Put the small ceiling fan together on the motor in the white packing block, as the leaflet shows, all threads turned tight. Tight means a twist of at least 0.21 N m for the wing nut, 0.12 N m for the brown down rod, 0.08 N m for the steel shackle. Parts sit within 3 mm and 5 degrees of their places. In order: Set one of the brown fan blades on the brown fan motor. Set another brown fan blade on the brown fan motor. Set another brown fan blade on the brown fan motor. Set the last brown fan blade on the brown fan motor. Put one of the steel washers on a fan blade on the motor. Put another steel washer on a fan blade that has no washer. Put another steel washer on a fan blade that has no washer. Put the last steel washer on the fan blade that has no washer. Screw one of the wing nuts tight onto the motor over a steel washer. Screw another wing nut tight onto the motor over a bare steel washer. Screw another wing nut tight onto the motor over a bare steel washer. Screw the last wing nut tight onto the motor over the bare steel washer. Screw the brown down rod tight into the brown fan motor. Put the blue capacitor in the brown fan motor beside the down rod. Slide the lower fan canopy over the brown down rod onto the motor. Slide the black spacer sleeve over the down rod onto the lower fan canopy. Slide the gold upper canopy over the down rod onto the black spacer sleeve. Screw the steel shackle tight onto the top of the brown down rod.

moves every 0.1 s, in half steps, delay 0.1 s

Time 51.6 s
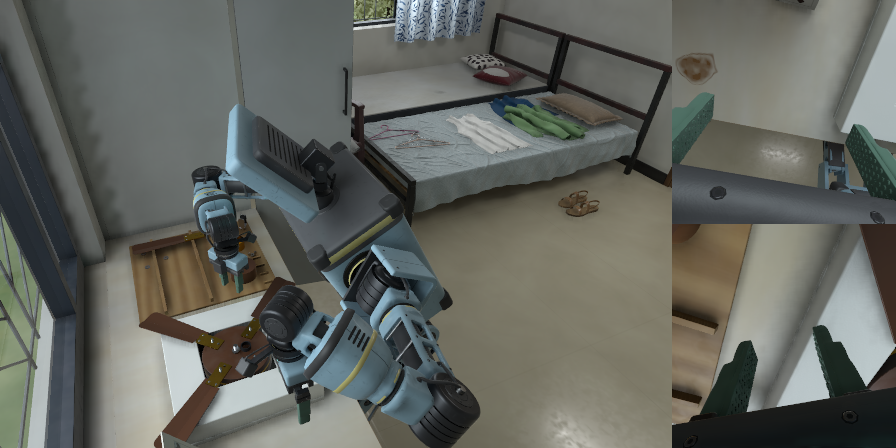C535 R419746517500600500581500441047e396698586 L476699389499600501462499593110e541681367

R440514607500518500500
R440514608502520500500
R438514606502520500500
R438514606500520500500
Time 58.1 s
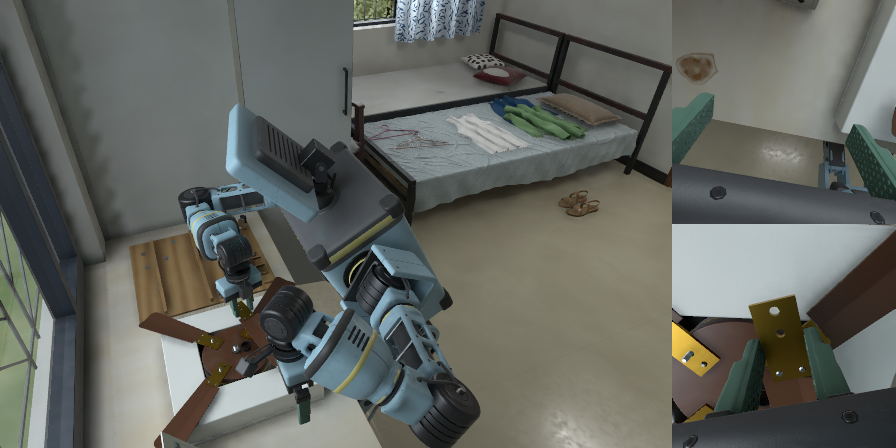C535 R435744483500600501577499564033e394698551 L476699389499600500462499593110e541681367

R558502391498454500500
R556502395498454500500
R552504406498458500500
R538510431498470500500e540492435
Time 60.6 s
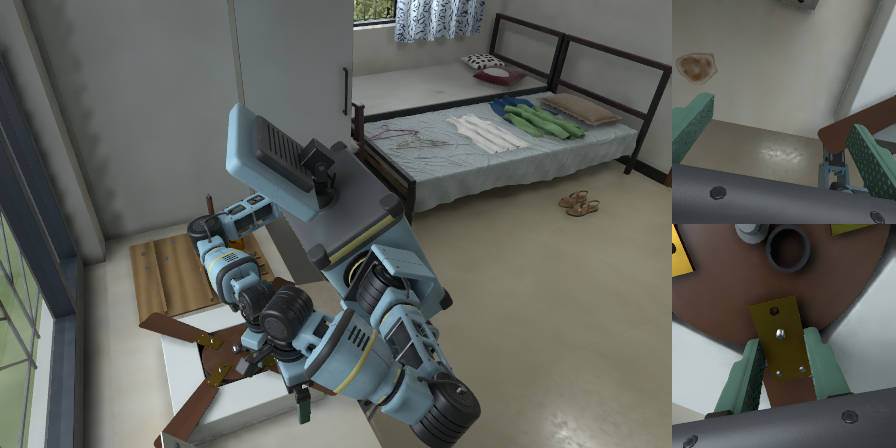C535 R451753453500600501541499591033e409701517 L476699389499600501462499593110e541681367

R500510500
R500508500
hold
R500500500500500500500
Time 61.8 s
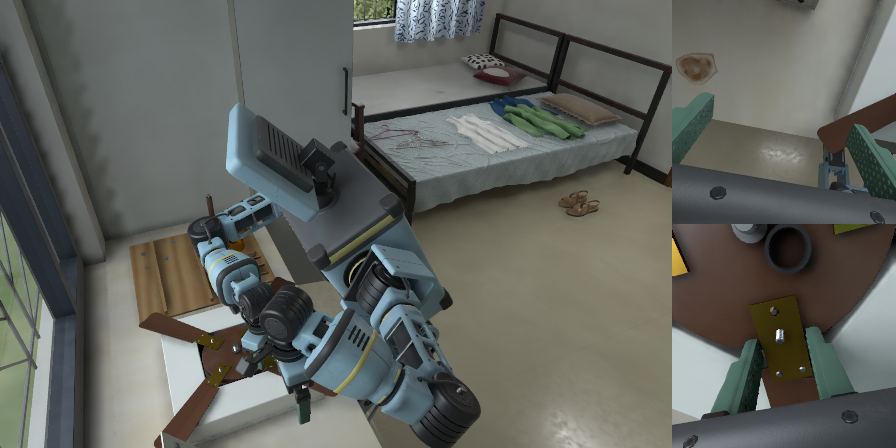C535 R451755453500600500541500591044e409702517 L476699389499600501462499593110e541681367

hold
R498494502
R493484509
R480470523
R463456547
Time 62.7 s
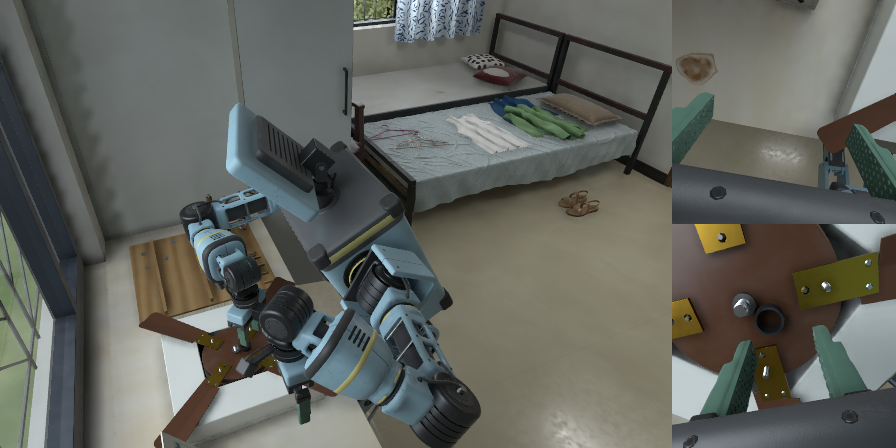C535 R439745468500600500541500591047e400698533 L476699389499600501462499593110e541681367

R421510600502500498496e472502625
R421514600e484502627
R421516598e494502626
R421516598e504502624
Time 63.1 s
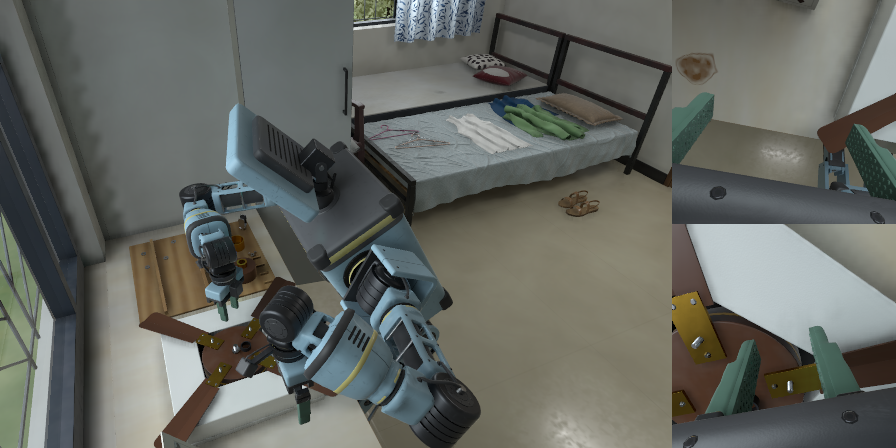C535 R421746490500600500541500591042e393698561 L476699389499600501462499593110e541681367

R421516598500498500496e515502621
R421514598e524500617
R421516598e531498610
R421518598e536496598
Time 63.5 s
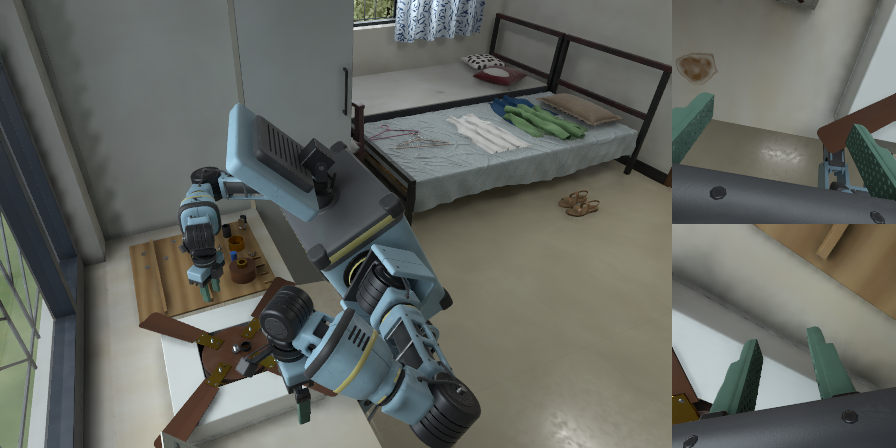C535 R404750511500600500540500592038e396699588 L476699389499600501462499593110e541681367

R421516598500500500496
R421518598
R421518596
R419516597
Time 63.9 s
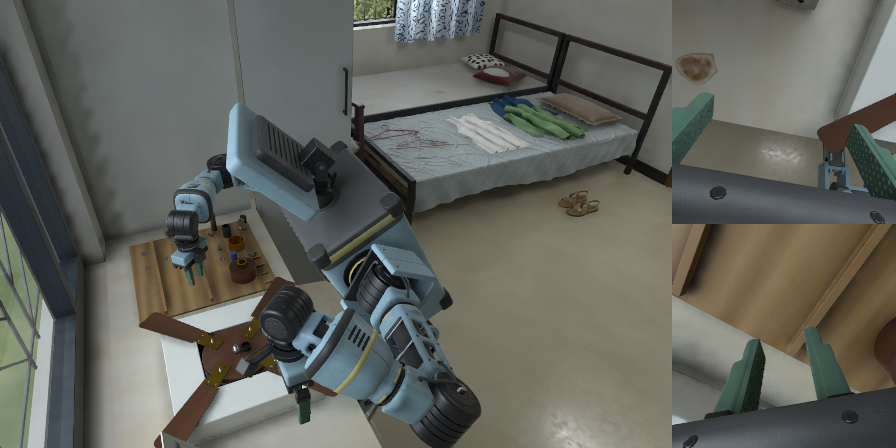C535 R386753533500600500540500592034e405698608 L476699389499600501462499593110e541681367

R419518597
R421518598
R421516596e520490527
R419516597
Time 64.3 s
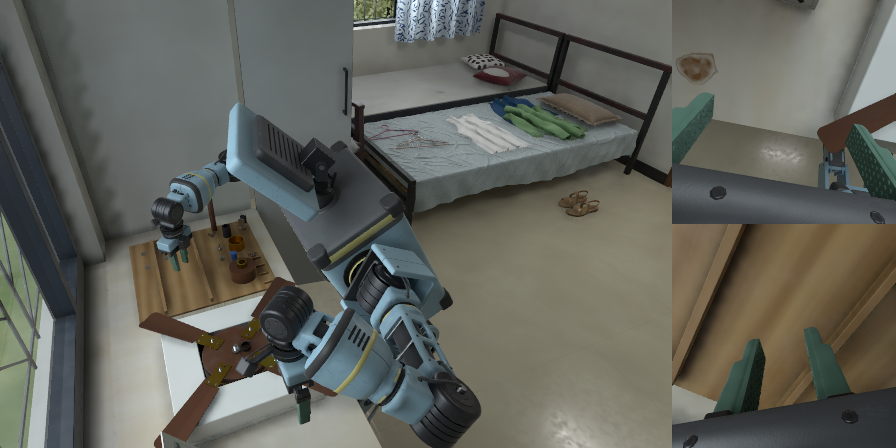C535 R369757555500600500540500592034e412698618 L476699389499600501462499593110e541681367

R422516594500498500500
R431520585
R446520563
R468516538
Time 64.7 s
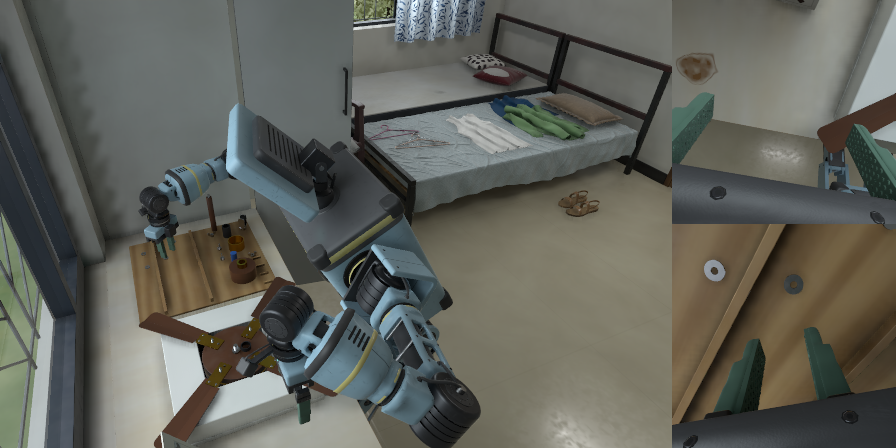C535 R352761576501600500539500592034e414697620 L476699389499600501462499593110e541681367

R486512516
hold
hold
R500500500
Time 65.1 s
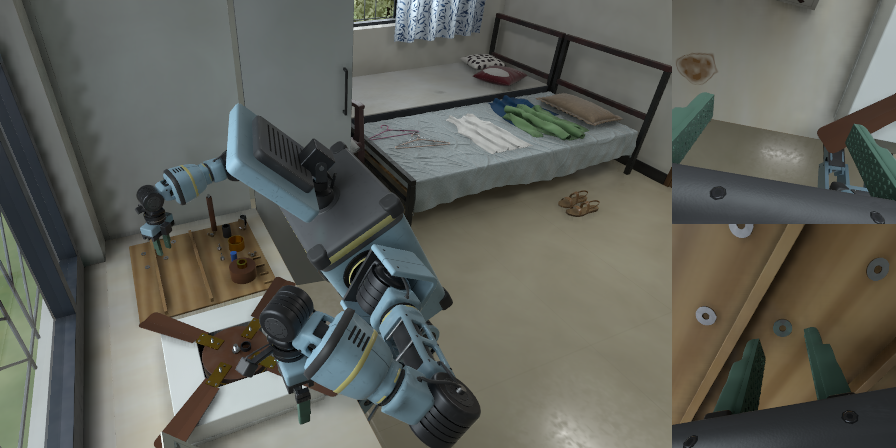C535 R348764582500600500539500592034e413698620 L476699389499600501462499593110e541681367

hold
R500502500500500500497
R498508498
R498518498500500500497
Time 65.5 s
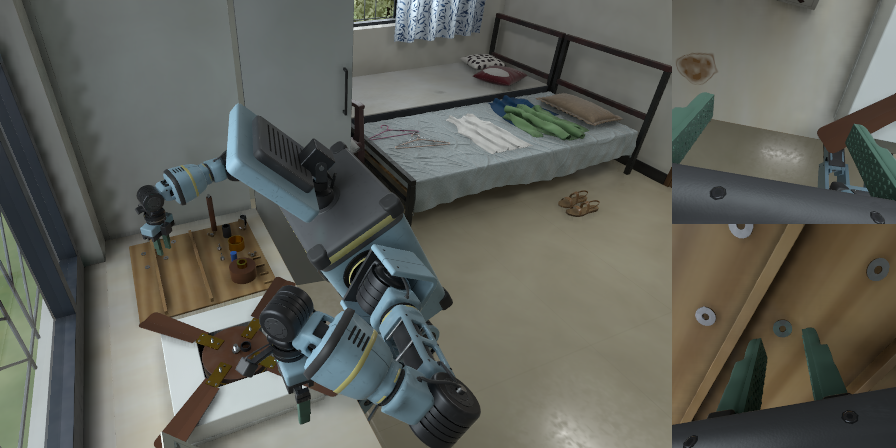C535 R348764582500600500539500592031e414699620 L476699389499600501462499593110e541681367

R500528500
R500530500498500500500
R500526498
R500518498
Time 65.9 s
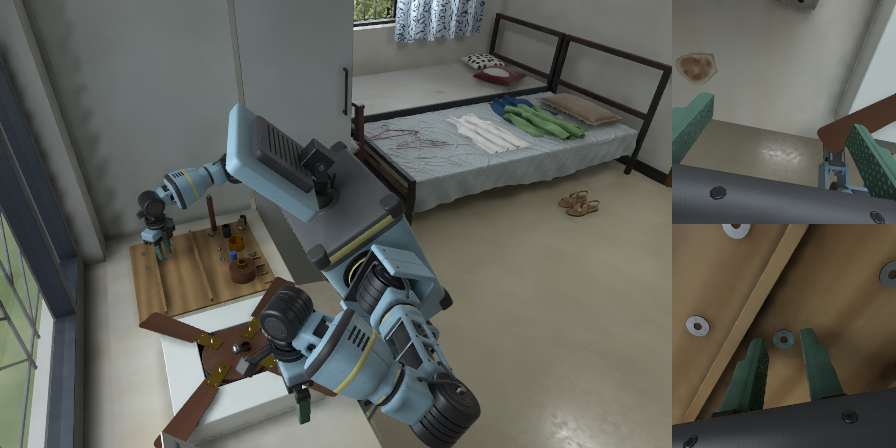C535 R348770581500600500539500592028e413700619 L476699389499600501462499593110e541681367

R500512500
R498506500
hold
hold
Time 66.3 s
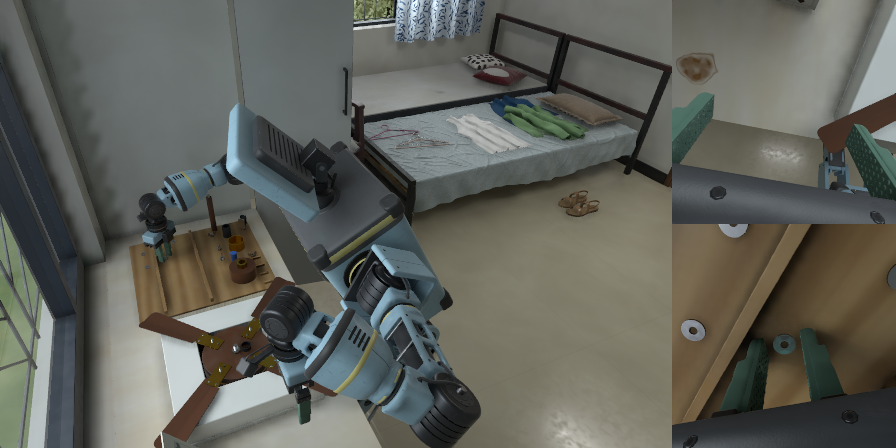C535 R348772581500600500539500592028e413701619 L476699389499600501462499593110e541681367

R500504500
hold
hold
hold
R500504500500500500480
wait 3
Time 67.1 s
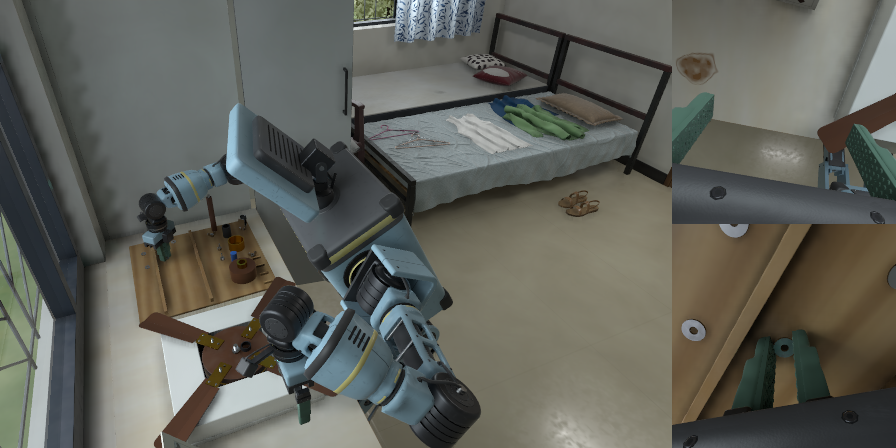C535 R348772581500600500539500592016e413701619 L476699389499600501462499593110e541681367

hold
hold
R505494493
R514486484
R532474460e503486507
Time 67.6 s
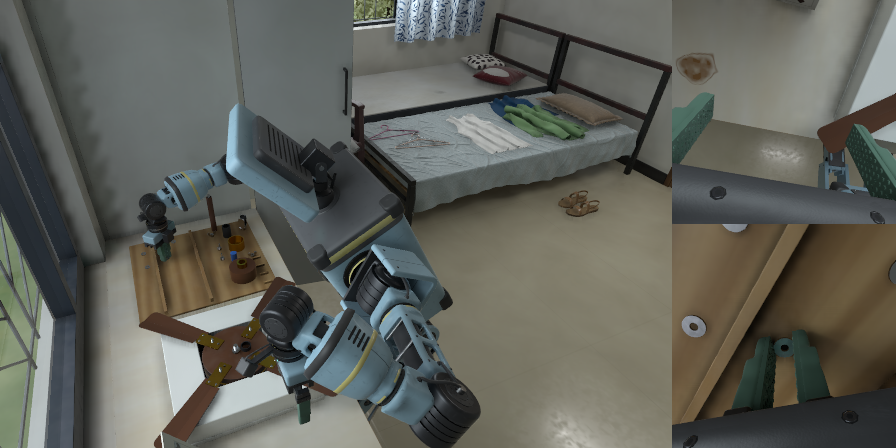C535 R348771580500600500539500592016e413701619 L476699389499600501462499593110e541681367

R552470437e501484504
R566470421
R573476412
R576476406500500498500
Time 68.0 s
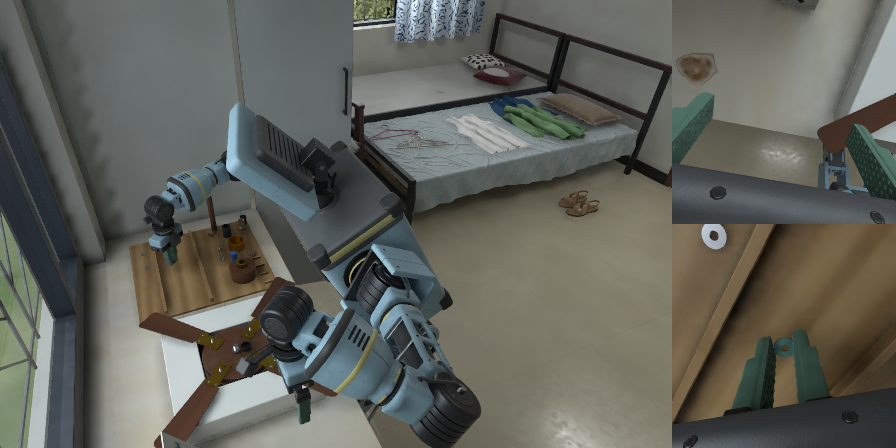C535 R360765565499600500539500592016e414699620 L476699389499600501462499593110e541681367

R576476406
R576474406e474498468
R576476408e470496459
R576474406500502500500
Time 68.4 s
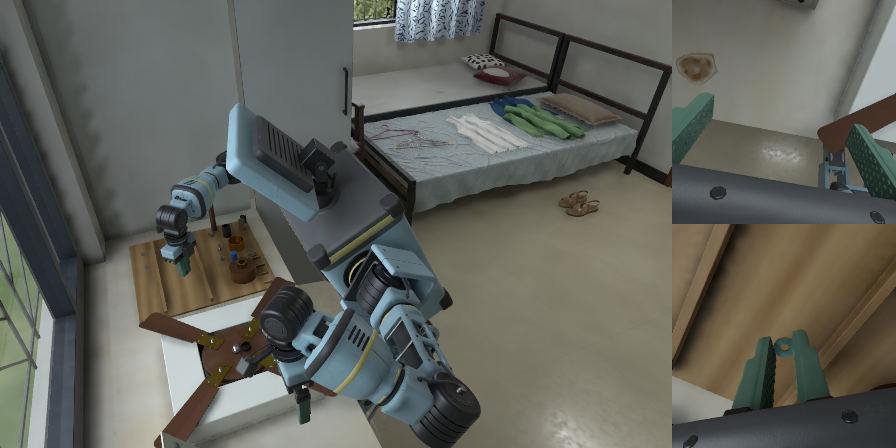C535 R377759545500600500539500592016e410699615 L476699389499600501462499593110e541681367

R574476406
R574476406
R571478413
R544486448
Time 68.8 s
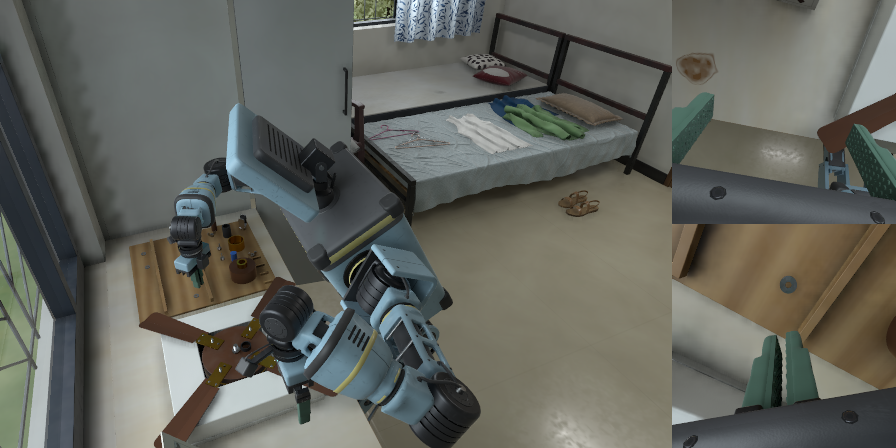C535 R393754524500600500540500592006e402700602 L476699389499600501462499593110e541681367

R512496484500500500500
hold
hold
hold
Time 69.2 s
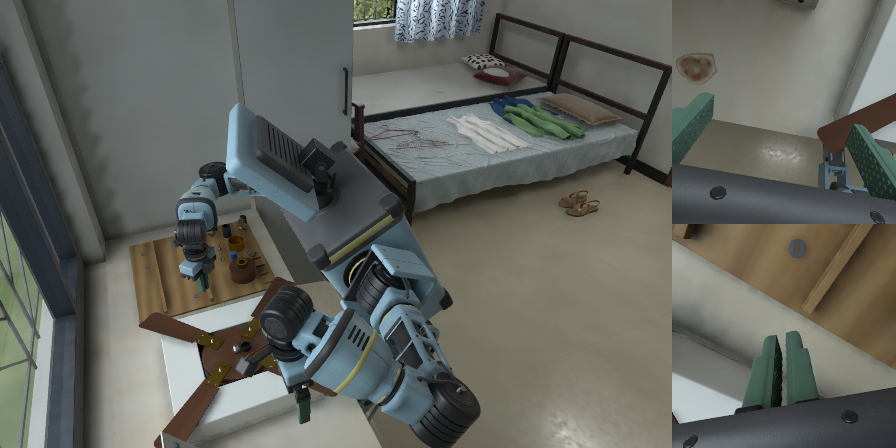C535 R397753519500600500540500592006e399700596 L476699389499600501462499593110e541681367

R493506509500500500504
R483514520500500500520
R471524536
R461532547500498500510
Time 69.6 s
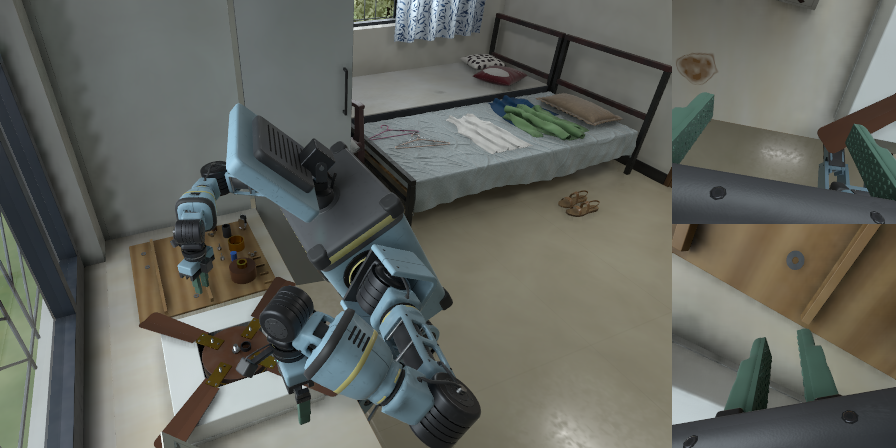C535 R394755522500600500540500592026e400701598 L476699389499600501462499593110e541681367

R459536547
R464534539
R476526525
R488516512
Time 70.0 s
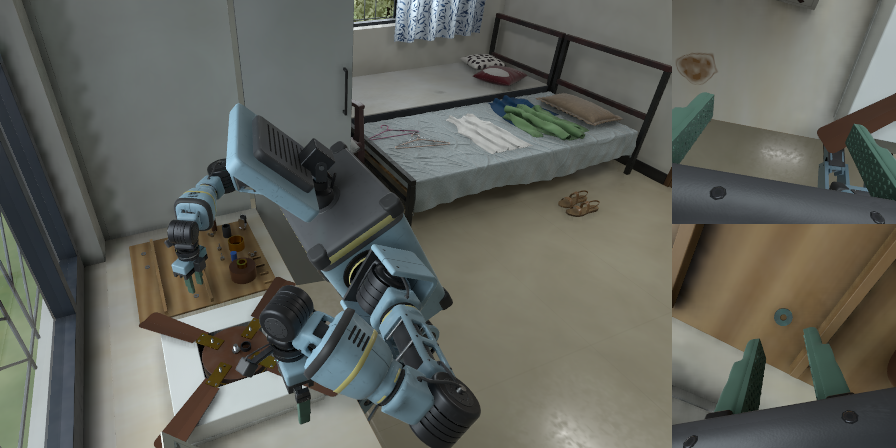C535 R386762532500600500539500592033e404702606 L476699389499600501462499593110e541681367

R497508506
hold
R500500500
hold
R500502498500500500497
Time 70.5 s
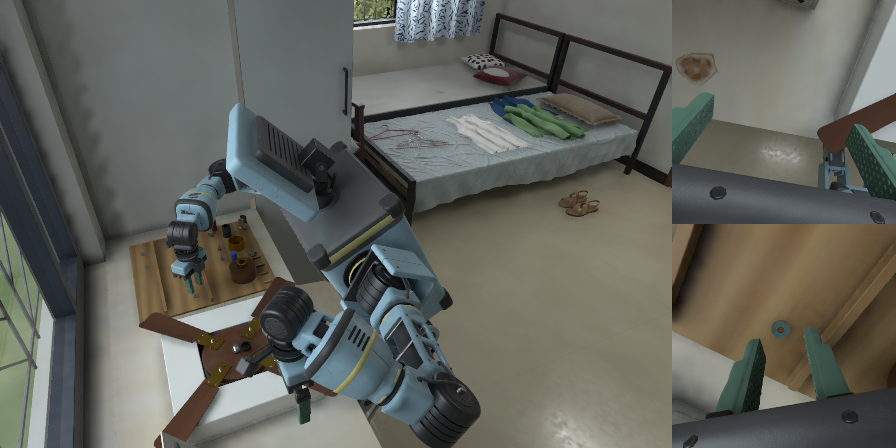C535 R385764533500600500539500592033e405703607 L476699389499600501462499593110e541681367

R500506498500500500497
R498512498
R499522496
R499530496
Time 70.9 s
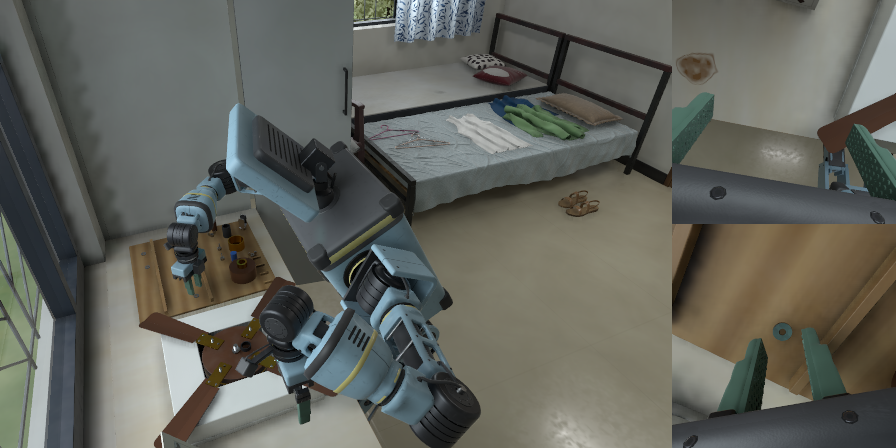C535 R385766532500600500539500592030e405704606 L476699389499600501462499593110e541681367

R500528498
R500522498
R500516498
R500510500
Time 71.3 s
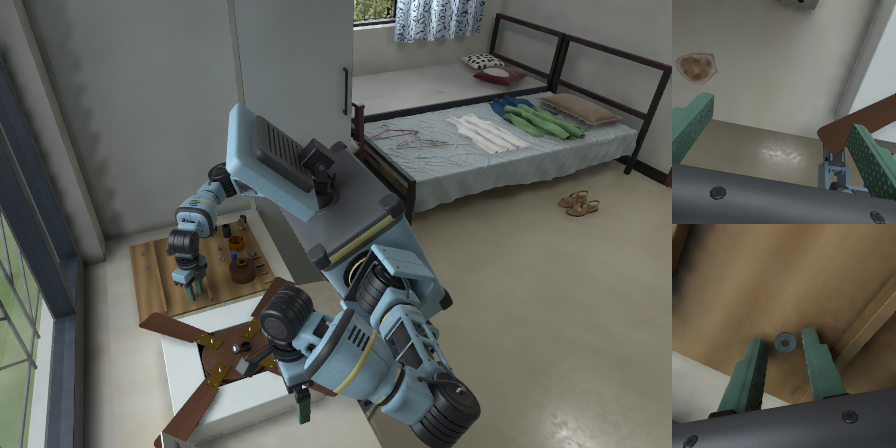C535 R385771532500600500539500592030e405706605 L476699389499600501462499593110e541681367

hold
hold
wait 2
R500502500500500498477
hold
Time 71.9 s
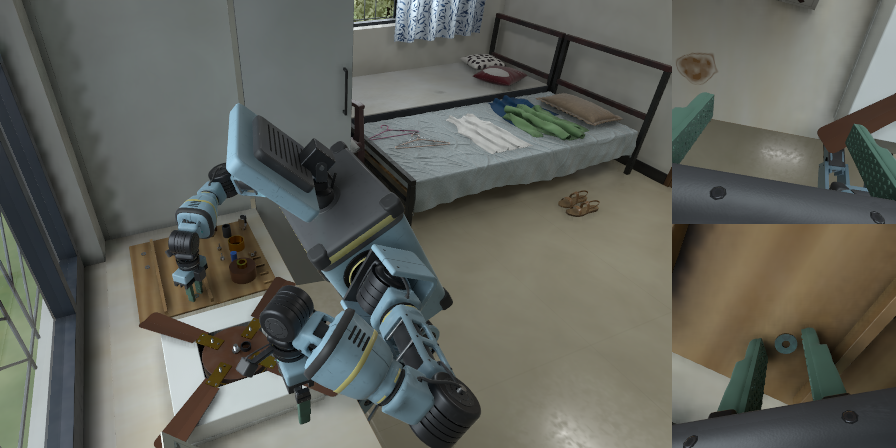C535 R385772532500600500539500592029e405707605 L476699389499600501462499593110e541681367

hold
hold
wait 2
R504492499
R511478492
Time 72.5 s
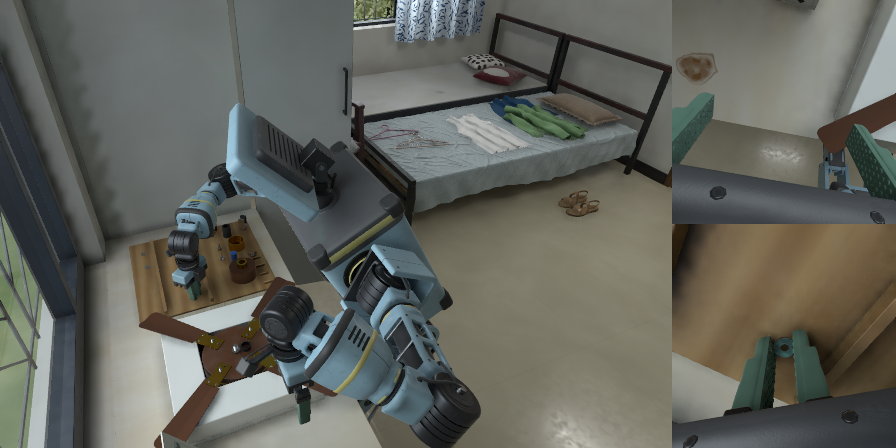C535 R385772532500600500539500592016e405707605 L476699389499600501462499593110e541681367

R526456471e486482482
R543442452502500500500e477480464
R556438433e471484447
R562438424e470486431
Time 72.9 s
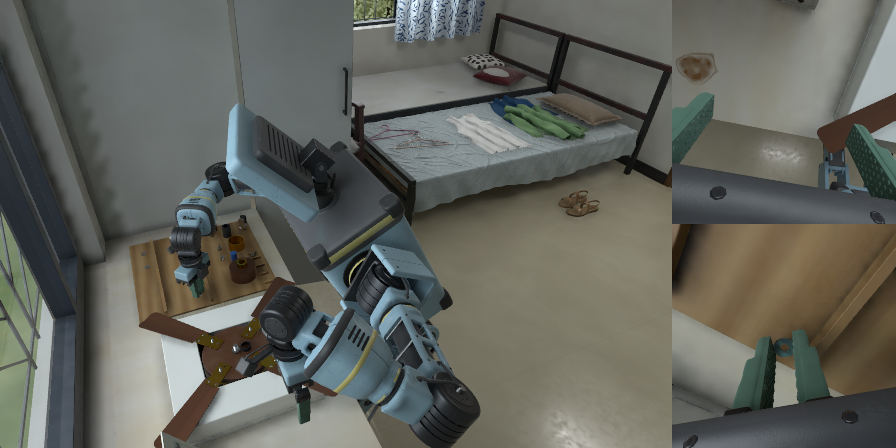C535 R391763526500600500539500592016e402704601 L476699389499600501462499593110e541681367

R564444420500500500500e469486419
R569454417e473490409
R573468414500500500500e476492398
R574476410
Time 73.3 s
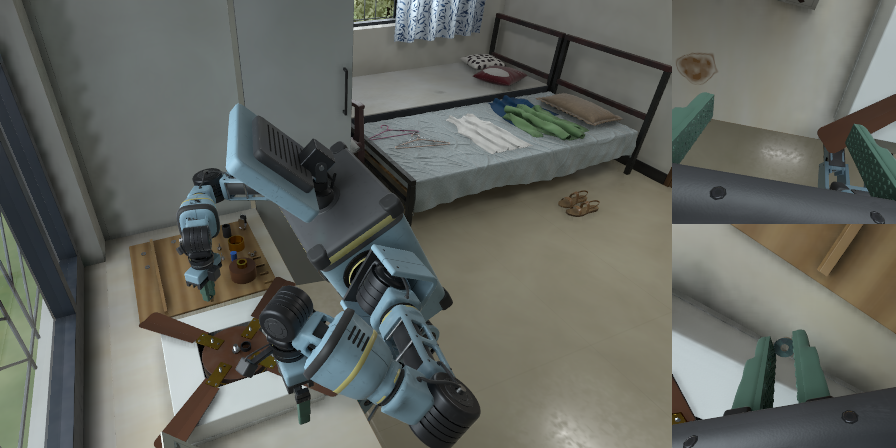C535 R405751508500600500539499592016e396701584 L476699389499600501462499593110e541681367

R574486410500500500500
R574486408
R574488408
R576488408
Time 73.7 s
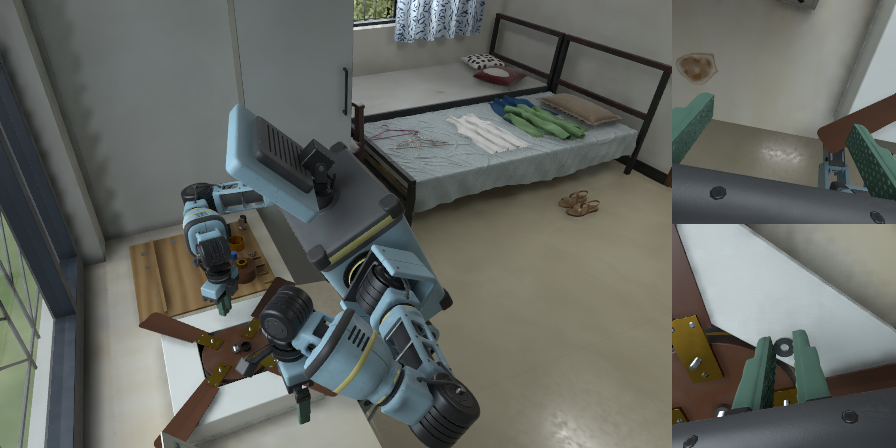C535 R421747488500600501539499592016e394700558 L476699389499600501462499593110e541681367

R576490408
R574494408500502502500
R571498411e543490399
R564502420498500500500e545490414
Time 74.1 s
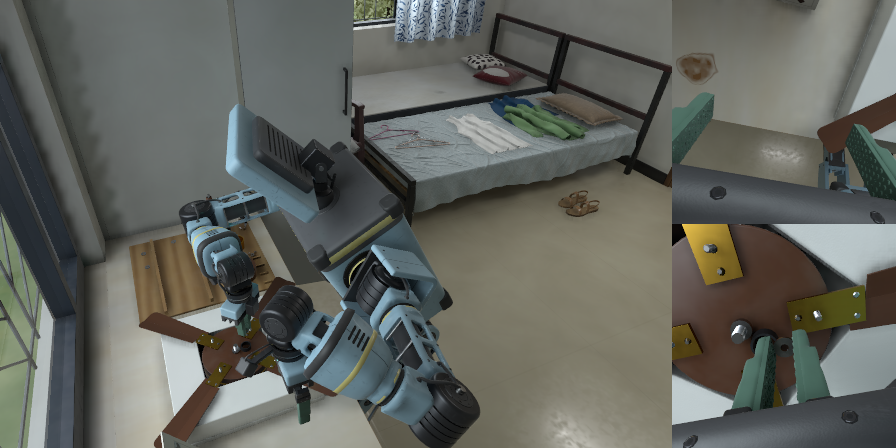C535 R438745467500600501540499592016e400700533 L476699389499600500462499593110e541681367

R547506442
R527514466
R512514486
R503510496
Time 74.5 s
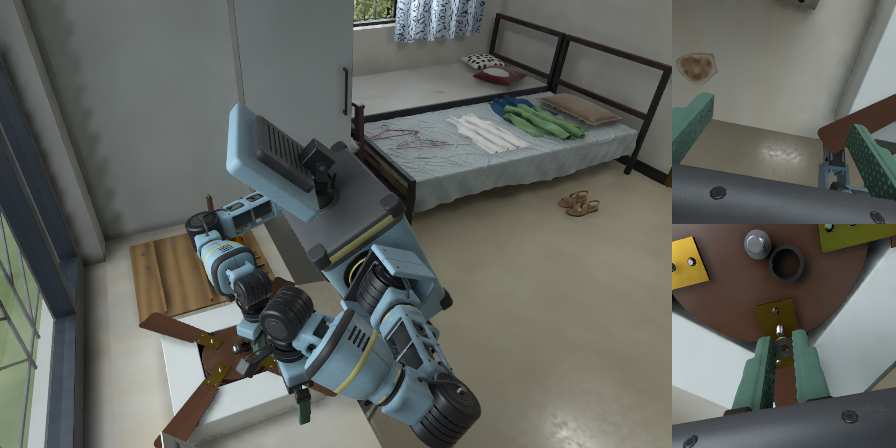C535 R449746454500600501540499592016e408699518 L476699389499600501462499593110e541681367

hold
hold
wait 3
R500500502
hold
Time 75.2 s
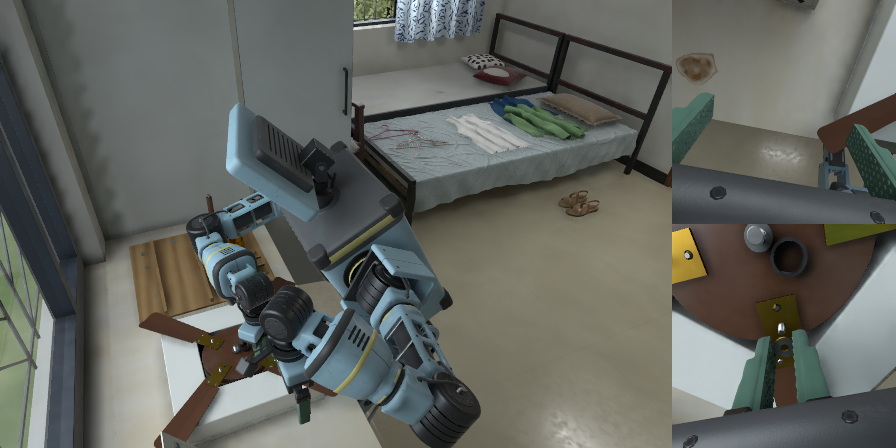C535 R449747454500600500540500592016e408700518 L476699389499600501462499593110e541681367

hold
hold
R498500500
R496502501
R492504501
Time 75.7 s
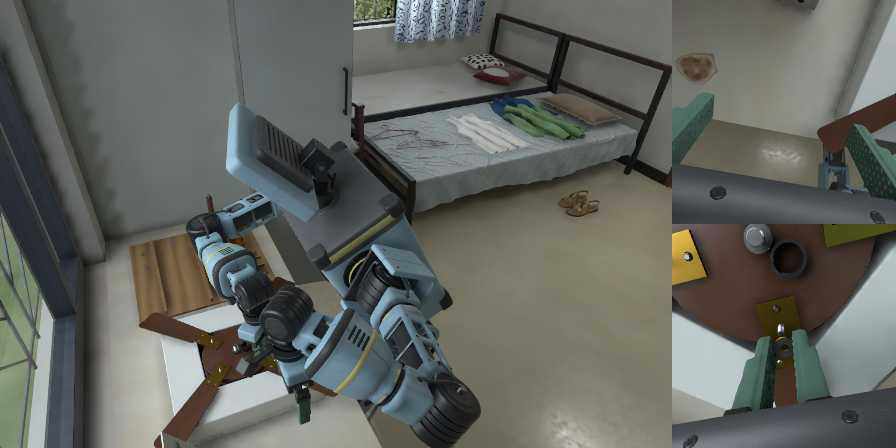C535 R449748454500600500540499592016e408700518 L476699389499600501462499593110e541681367

R492504501
R494504501
R496504501
R498504502
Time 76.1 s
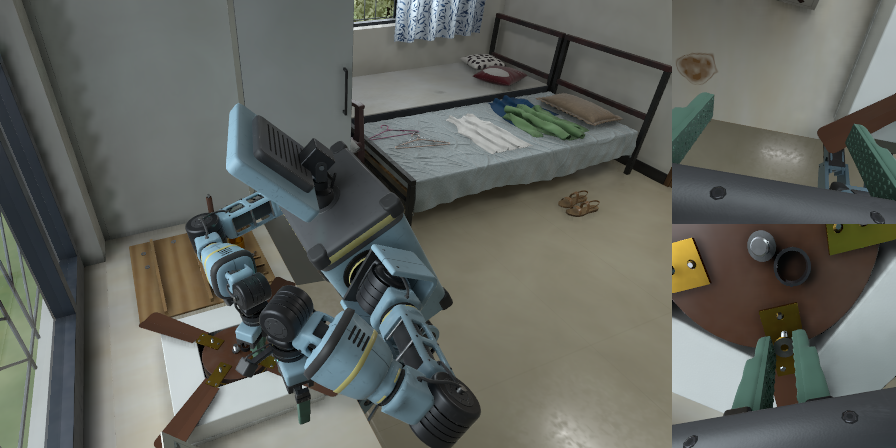C535 R447748454500600500540500592016e408700519 L476699389499600501462499593110e541681367

R500508500
R500510500
R500510500
R500510500
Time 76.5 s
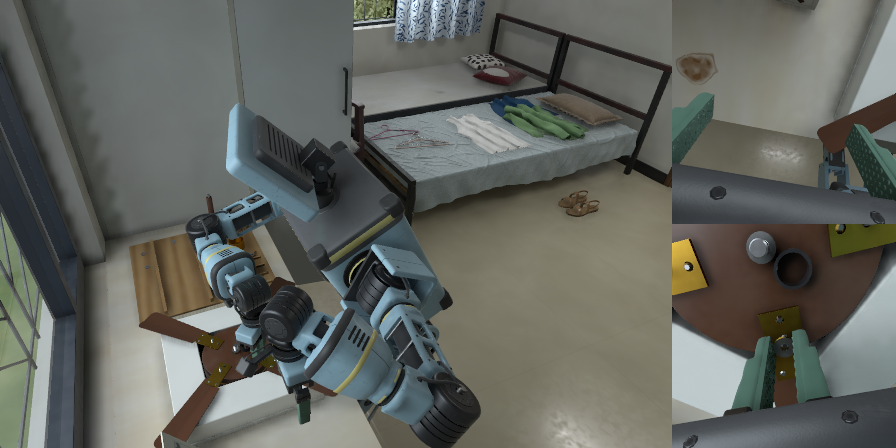C535 R447750454500600500540499592016e408701519 L476699389499600501462499593110e541681367

R500510500
R500510500
R500510500
R500510500
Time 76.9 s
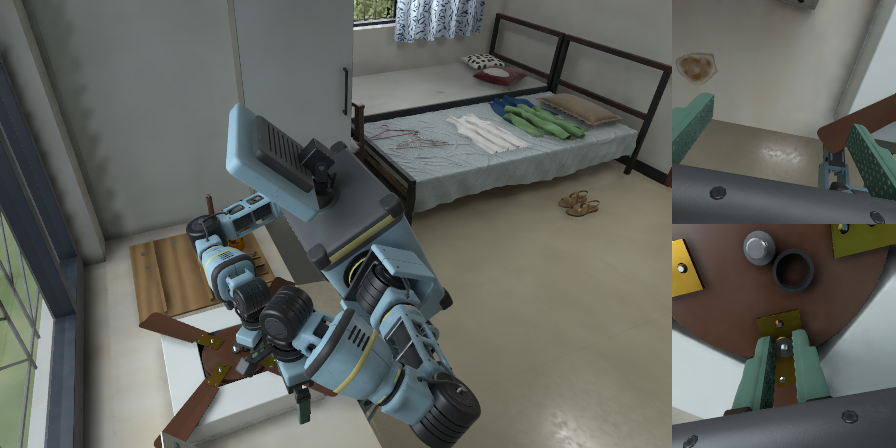C535 R447752454500600501540499592016e408702520 L476699389499600501462499593110e541681367

R500510500
R500508500
hold
hold
R500500500
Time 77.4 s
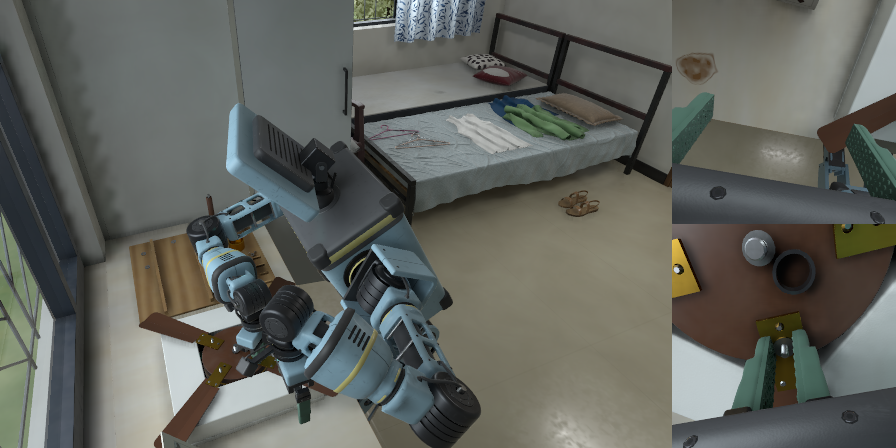C535 R447754454500600500540500592016e408703520 L476699389499600501462499593110e541681367

hold
hold
hold
R500500500500500500511
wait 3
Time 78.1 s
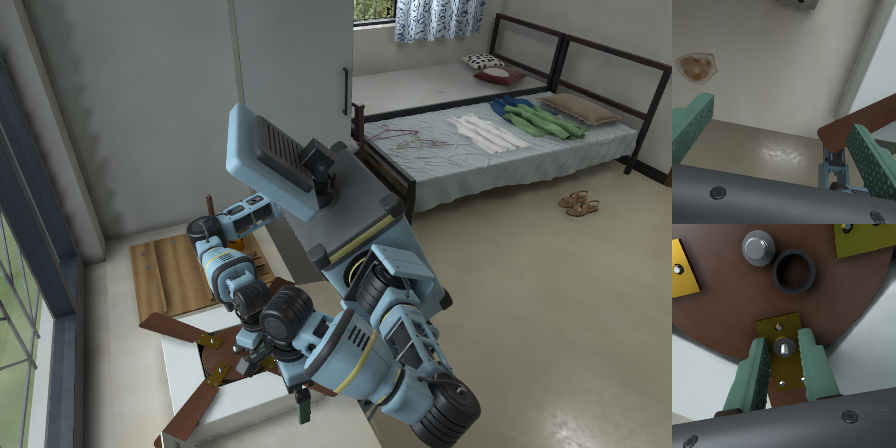C535 R447754454500600500540500592027e408703520 L476699389499600501462499593110e541681367

R500496500
R497486504
R488470512
R469454530500498500500
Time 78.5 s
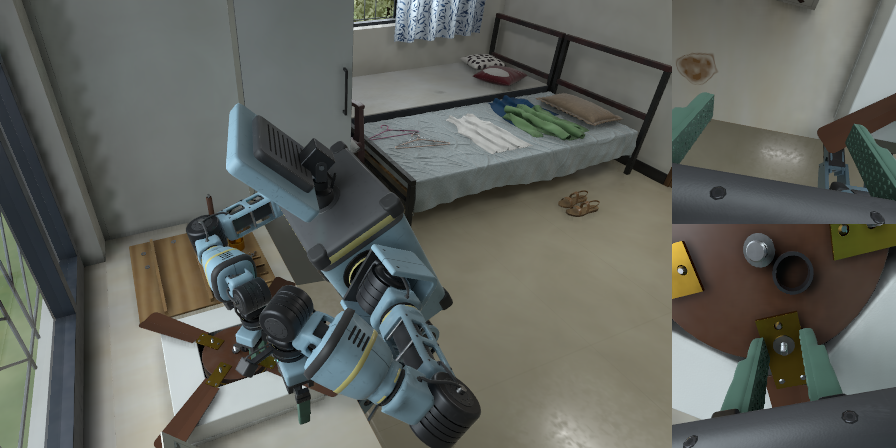C535 R447751455500600500540499592027e408703520 L476699389499600501462499593110e541681367

R448452551500494500500
R429464573500492500500
R417480585500492500500
R412496588502490500500
